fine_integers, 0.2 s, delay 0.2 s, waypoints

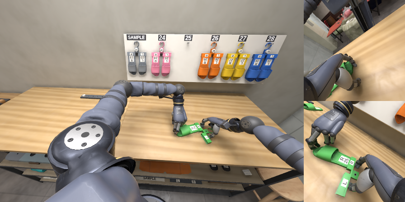R 570 105 19, -21 14 -97, 51 86 1, 58, tips 11 14 124, 16 88 125, 5 85 125, -10 40 64, -22 39 58. L 467 255 14, -2 1 -100, 64 77 -1, 48, tips 16 -23 124, 23 -77 125, 18 -95 125, -10 -41 61, -21 -40 56. Base. Head 48 40. Camera 107 63 537, 51 57 -64, 74 -67 0
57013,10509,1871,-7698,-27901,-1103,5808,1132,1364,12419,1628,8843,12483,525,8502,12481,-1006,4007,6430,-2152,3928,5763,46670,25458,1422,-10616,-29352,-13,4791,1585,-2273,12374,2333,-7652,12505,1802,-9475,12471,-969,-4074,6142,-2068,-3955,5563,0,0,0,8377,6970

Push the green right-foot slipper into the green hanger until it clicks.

55635,11532,1681,-6965,-27952,-945,5110,1514,1482,12388,2307,8121,12555,629,8234,12465,-1001,4002,6004,-2064,3977,5489,45184,26796,1422,-10015,-29787,25,5551,1499,-1130,12452,2422,-8317,12547,729,-8095,12476,-960,-4059,6312,-2062,-3920,5747,-1,0,6,8356,6970
